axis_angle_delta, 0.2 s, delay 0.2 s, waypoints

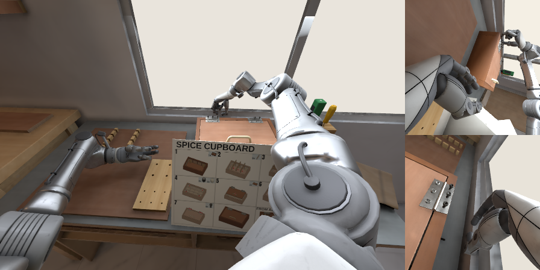R 660 -664 89, -2 5 -100, 85 52 0, 7, tips 17 34 122, 18 68 124, 7 47 80, -11 44 71. L 607 -210 135, -76 -56 33, -21 69 69, 24, tips 15 -30 134, 26 -70 135, 6 -70 136, -11 -44 71. Base. Head -41 39. Camera 121 -60 592, 58 -51 -63, -66 -76 0

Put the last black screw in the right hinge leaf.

right position: -1.1 1.0 -0.8; rotation: -0.87 -0.18 0.46 0.1; gripper: 0.8; thumb: 0.0 0.0 0.0; index: 0.0 0.0 0.0; middle: 0.0 0.1 0.0; ring: 0.0 0.0 0.0
left position: -0.1 0.0 0.0; gripper: 2.5; thumb: 0.0 0.0 0.0; middle: 0.0 -0.1 -0.1; ring: 0.0 0.0 -0.1
base: 0.0 0.0 0.0
head: 0.2 0.0
